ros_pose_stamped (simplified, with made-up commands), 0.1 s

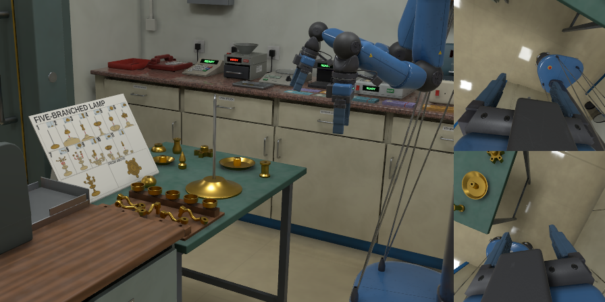R 545 -214 254, 32 12 -94, 36 -93 0, 80. L 276 420 266, 0 0 -100, 0 -100 0, 94. Base. Camera 60 2089 673, 30 -91 -28, -95 -32 2
right_pose: {position: {x: 0.5447, y: -0.2136, z: 0.2537}, orientation: {x: -0.968, y: -0.180, z: -0.172, w: 0.031}}
right_gripper: {position: 0.0800}
left_pose: {position: {x: 0.2763, y: 0.4195, z: 0.2661}, orientation: {x: 1.000, y: 0.000, z: 0.000, w: 0.000}}
left_gripper: {position: 0.0940}
base: {forward: 0.0000, left: 0.0000, turn_left: 0.000}

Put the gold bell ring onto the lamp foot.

right_pose: {position: {x: 0.5453, y: -0.2137, z: 0.2532}, orientation: {x: -0.968, y: -0.180, z: -0.171, w: 0.032}}
left_pose: {position: {x: 0.2769, y: 0.4194, z: 0.2659}, orientation: {x: 1.000, y: 0.000, z: 0.000, w: 0.000}}
base: {forward: 0.0225, left: -0.0373, turn_left: 0.105}
